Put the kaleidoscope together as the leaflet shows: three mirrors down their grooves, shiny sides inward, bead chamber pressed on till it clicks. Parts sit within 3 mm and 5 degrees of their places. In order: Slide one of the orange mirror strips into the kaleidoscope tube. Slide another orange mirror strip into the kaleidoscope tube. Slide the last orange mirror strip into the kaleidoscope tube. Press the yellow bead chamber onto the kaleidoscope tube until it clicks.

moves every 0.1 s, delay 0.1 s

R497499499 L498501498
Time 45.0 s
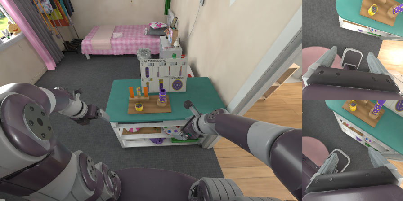C548 R534626316471587541571490570094e545533235 L435624326514595527598484506094e451531258

B504499501
B515496503
B529492506
B542489508
L500503504 B552487510
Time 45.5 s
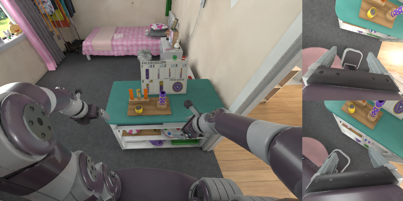C548 R535625318472587541571490570094e547532240 L436624328514595527598483506094e452531262

B557486511
R505502504 L505500504 B560484512
B557484511
R503500500 B551486510
B540490507
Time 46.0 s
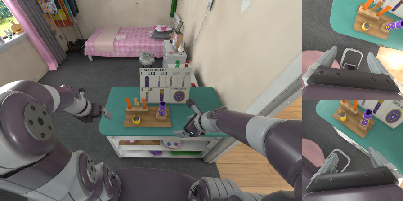C548 R537626318471587540571491570094e547532241 L438625329514595526599484506094e453531261

B526493505
B511497502
hold
hold
hold
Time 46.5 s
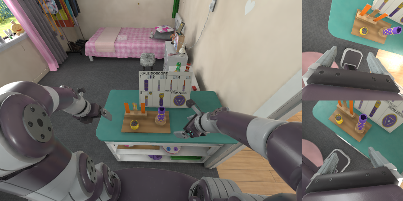C548 R537625319472587541571490570094e548532242 L439624329514595527598484506094e455531262

hold
hold
hold
hold
R491502507502503501460 L485499494500494500500
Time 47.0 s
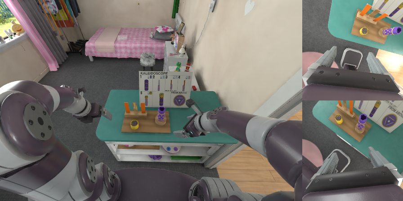C548 R537625319472587541571491570094e548532242 L439625329514595527598484506094e454531262

R480505518503506502460 L469499489500487500500
R467507530505510504471 L457500484500481500500
R458506539507514505500 L454500481500480501500
R451505544508516506500 L461500481499483501500
R448503546509517506500 L472500484499487501500
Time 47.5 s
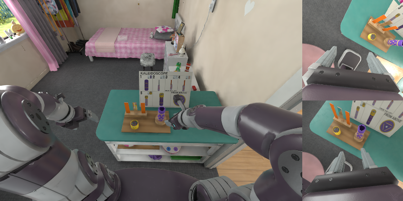C548 R520629335476581553584490554050e548533258 L420624322507595530593483533094e454531262

R447503546509518506500 L485500490
R447503546509518507500
R448507546510517507500
R449513546510516507500
R450521544510516507500
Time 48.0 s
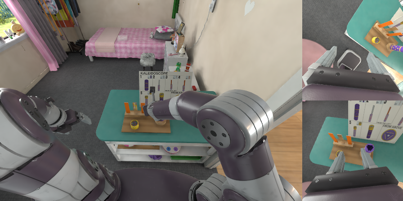C548 R494634360488570570597492524050e530546279 L416625319504595530591484539094e454531262

R453527541509515506500
R459531536508513505500
R465531531508511505500
R474526523506509504500
R483518515505506503500
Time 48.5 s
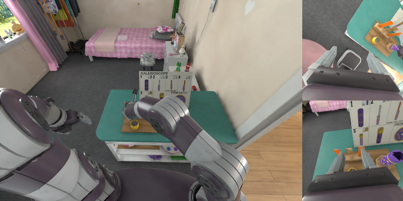C548 R474649378501561579600498500050e509569294 L416625319504595530591484539094e454531261

R491509507
hold
hold
hold
hold
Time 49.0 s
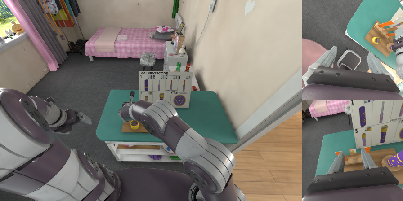C548 R472652380502559581600500498050e506573296 L416625319504595530591484539094e454531261

hold
R501498499
R502497499 L502498499
hold
R501499500
hold
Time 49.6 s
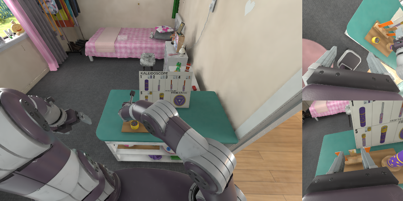C548 R472651380502559581600500498050e507572296 L416624319504595530591484539094e454531261

hold
R500505506
R499512514500501501500
R499517519
R499519520
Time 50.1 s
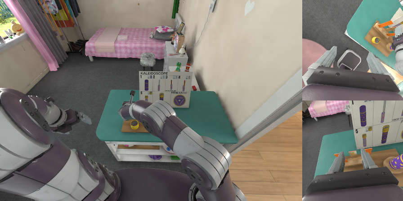C548 R471656386503559581600500497050e505578299 L416624319504595530591484539094e454531261

R500517517500500500500
R500513512
R500507505
hold
R501499499
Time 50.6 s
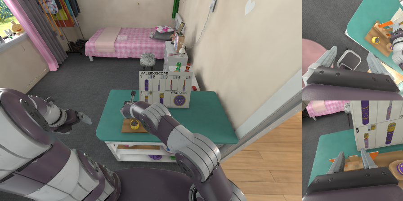C548 R471662391503559581600500497050e504584303 L416624319504595530591484539094e454531261

hold
R501499500500500500460
R501499500500500500460
R501498499500500500460
R501498499501500500490
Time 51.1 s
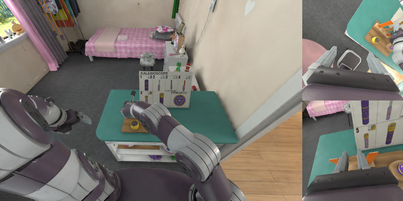C548 R471662391503559581600500497029e504584304 L416624319504595530591484539094e454531261

R500497499501500500490
R500488498500500500490
R501475496
R502460494
R503449493
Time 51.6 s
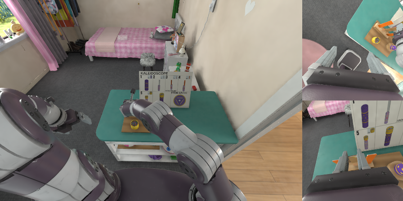C548 R471653390502559581600500497029e506577301 L416625319504595530591484539094e454531261

R507443490
R513441488500500500500
R521444487
R531449487501501500500 L501499499
R543461488
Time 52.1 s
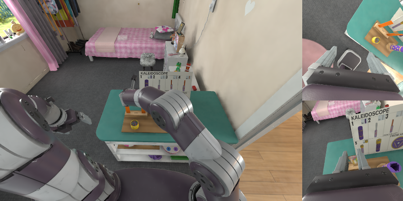C548 R479625385502558582600501497029e516556291 L416625319504595530591484539094e454531261

R553473490
R559485493
R561494494500500499500
R559502494
R554507494
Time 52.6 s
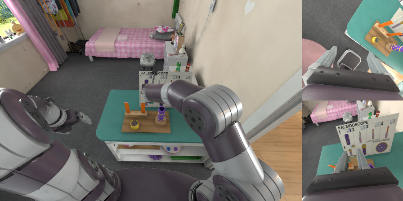C548 R507617381502557582600500498029e533547282 L416625319504595530591484539094e454531261

R541511494500501500500
R527512495
R513508497
R505503499
R501500499
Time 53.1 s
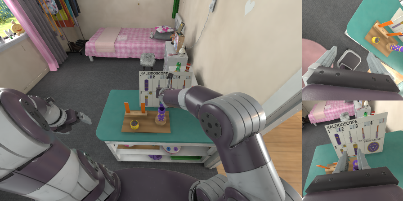C548 R519622379502557582600500497029e538548280 L416624319504595530591484539094e454531261

hold
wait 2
R501500500
R500502501499500500500
R500503501
R500502500
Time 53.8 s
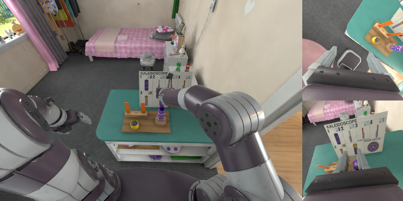C548 R519623379503558581600500497029e538548280 L416624319504595530591484539094e454531261

R501502499
R501504499
R500505499
R500505500
R500505500
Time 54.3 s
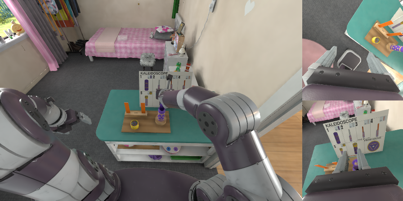C548 R519625380503558581600500497029e538550281 L416624319504595530591484539094e454531261

R501505499
R501503499
hold
hold
R500509499
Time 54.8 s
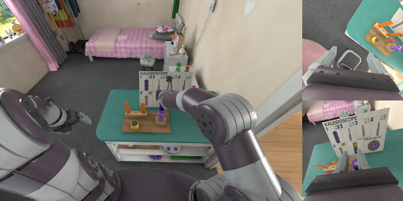C548 R519627380503558581600500497029e537551282 L416624319504595530591484539094e454531261

R500520499e496510508
R501530499
R501535499
R501539499
R501539499
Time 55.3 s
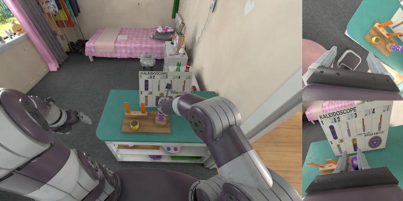C548 R519643380503558581600500497029e535561287 L416625319504595530591484539094e454531261

R501538499
R501534499
R500526499
R500516499
R500508498
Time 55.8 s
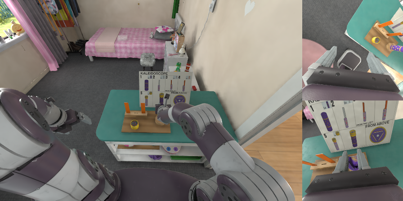C548 R519658380503558581600500497029e534571291 L416625319504595530591484539094e454531261

R501502498
hold
hold
R501498499500500500521
R500496500
R495488500
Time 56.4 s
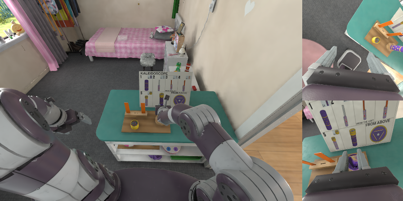C548 R519659380503558581600500497050e534572291 L416625319504595530591484539094e454531261

R487481501
R468483503499500500500
R450492505
R440501506
R442504506499500500500
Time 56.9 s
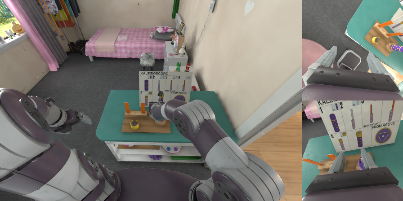C548 R507653381503559581600500497050e527568293 L416625319504595530591484539094e454531262

R454504503
R468502502
R484501501
hold
R500499499
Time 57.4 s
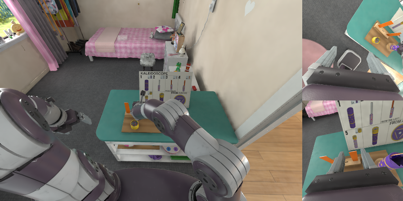C548 R486655384503560580600499496050e514573297 L416625319504595530591484539094e454531261

hold
R501500500
R502507508
R502515515
R501517517501499500500
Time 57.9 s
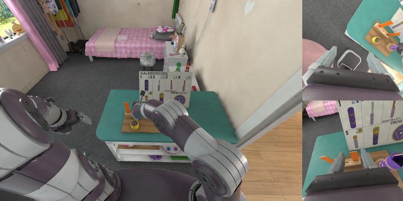C548 R486657386503560580600500497050e514577300 L416625319504595530591484539094e454531262

R501513514
R502507507
R501502502
hold
hold
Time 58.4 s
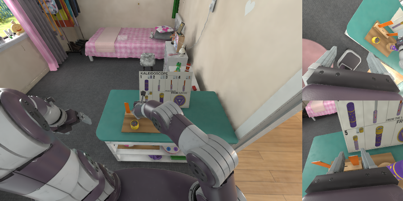C548 R486662391502559581600500497050e513581302 L416625319504595530591484539094e454531261

R501499499500500501460
R501499499500500501460
R501499499500500500460
R501498499500500500490
R501497499500500500490
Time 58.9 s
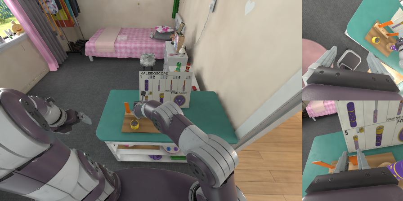C548 R486662391502559581600500498029e513581302 L416625319504595530591484539094e454531261

R501488499500500500490
R502476499501501500500
R504463498500506500500
R507455497500512500500
R512455495500519499500
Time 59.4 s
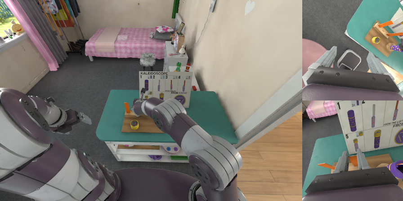C548 R487651390506559581600501492029e514572300 L416625319504595530591484539094e454531261

R516460493500523499500
R520466490500526499500
R522469488500526500500
R524472487500526500500
R526473486500526499500
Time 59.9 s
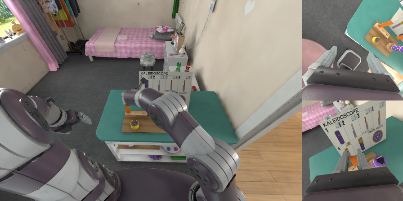C548 R496632386538558572588500453029e512565298 L416625319504595530591484539094e454531261

R527475484501527499500
R529478482501527499500
R532482481500525499500
R534487480500522499500
R530493482500517499500
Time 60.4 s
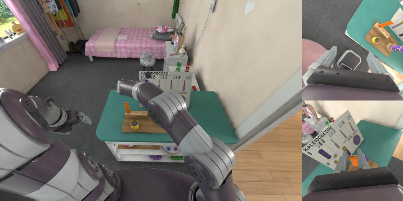C548 R511621378565558549560500420029e512564299 L416625319504595530591484539094e454531261

R524498486500511499500
R513500492500506500500
R505500496
hold
hold
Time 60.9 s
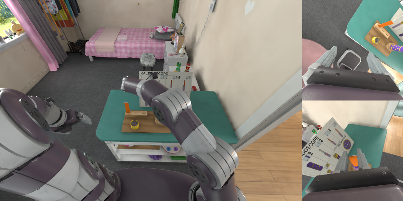C548 R518621374572557539548500412029e514563299 L416625319504595530591484539094e454531261

hold
hold
R502499499
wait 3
R501500499
R501502499500500499500
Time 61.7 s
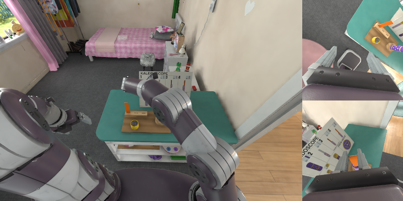C548 R518621374572557539548500412029e514563299 L416625319504595530591484539094e454531261

R500503500
R500504500
R501505499
R502505499
R501505499
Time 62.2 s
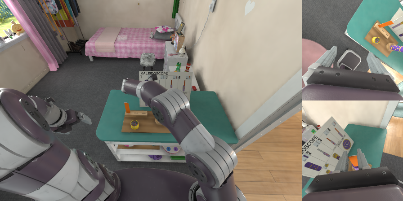C548 R518623374573557539548500412029e513565300 L416625319504595530591484539094e454531261

R501505499
R501505499
R501505500
R501505500
R501504499
